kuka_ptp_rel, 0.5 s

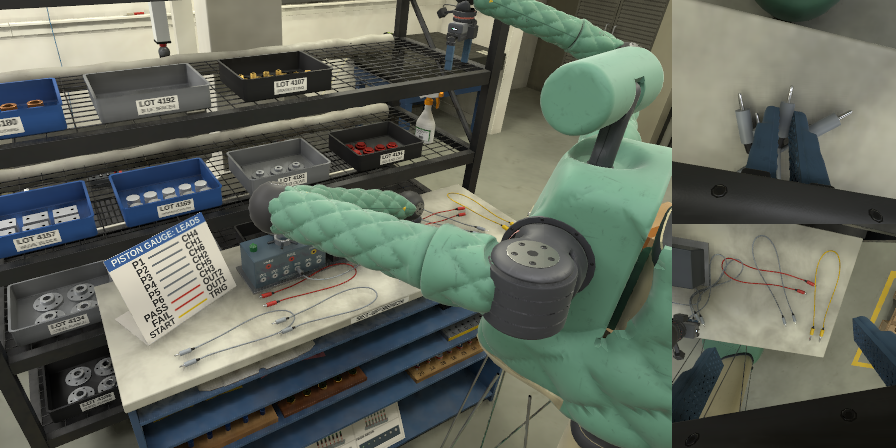R joints 159 75 -135 105 -70 108 -154, 600 -589 552, 0 0 -100, 0 -100 0, 110. L joints 86 4 -111 107 -89 73 78, 482 -206 20, -20 9 -98, 41 91 0, 10. Torso joints 786. Camera -20 901 957, 49 -68 -55, -80 -60 3

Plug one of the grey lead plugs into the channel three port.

R: PTP_REL {A1 0.11, A2 -0.25, A3 0.12, A4 -0.30, A5 0.23, A6 0.21, A7 -0.08}
L: PTP_REL {A1 4.78, A2 -1.10, A3 1.43, A4 0.77, A5 2.76, A6 5.40, A7 -25.82}
L: GRIP(0.0)
SET_torso({t1 -4.2})
